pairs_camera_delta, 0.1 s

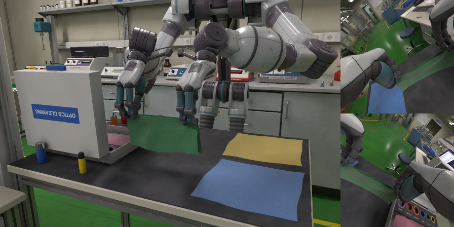R -118 -3 880, 2 97 24, -43 23 -88, 0, tips 22 51 151, 29 71 153, 6 72 153. L 57 14 801, 2 97 25, 43 -23 87, 0, tips 22 -51 151, 30 -70 154, 6 -68 153. Base. Camera 377, -3 -97 -25

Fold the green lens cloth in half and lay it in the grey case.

R: position x=+5 y=-22 z=+11 rotation rx=+0.2 ry=+0.0 rz=+0.0 grip=-1 thumb thumb_x=+2 thumb_y=+18 thumb_z=-7 index index_x=+0 index_y=-14 index_z=-5 middle middle_x=+1 middle_y=-4 middle_z=-2 | L: position x=+5 y=-22 z=+9 rotation rx=+0.1 ry=+0.0 rz=-0.1 thumb thumb_x=+1 thumb_y=-19 thumb_z=-8 index index_x=-1 index_y=+15 index_z=-6 middle middle_x=+0 middle_y=+5 middle_z=-2 | base forward=+0 left=+0 turn_left=+0.0
